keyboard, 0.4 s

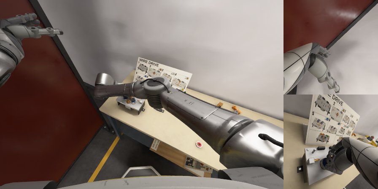R -118 654 507, 0 100 0, 94 0 34, 18, tips 16 32 134, 26 67 135, 6 66 135, -12 47 60. L -313 146 405, 51 10 85, 85 7 -52, 104, tips 9 10 133, 25 -112 135, 6 -113 135, -11 -113 131. Base. Camera 781, 0 78 62, 100 0 0

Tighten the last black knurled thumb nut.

R> r3 w1 q1 z2 thumb -1 -20 6 index 2 11 3 middle 0 10 4
